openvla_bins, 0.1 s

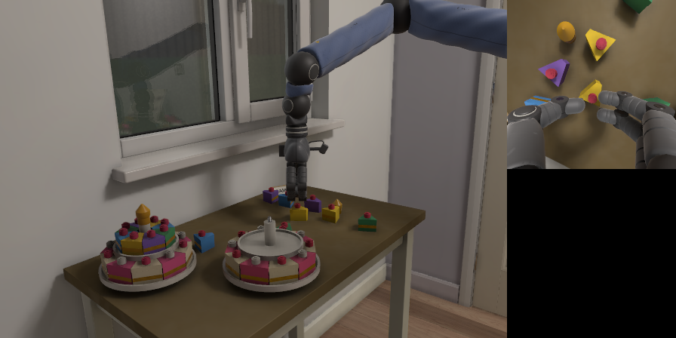R 126 83 1173, 4 97 22, -14 23 -96, 19, tips 0 -22 159, 15 20 160, -15 20 160. Base. Camera 441, -4 -97 -25

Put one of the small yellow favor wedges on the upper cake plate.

128 131 129 128 128 128 32 128 128 128 128 128 128 128 128 128 128 128 128
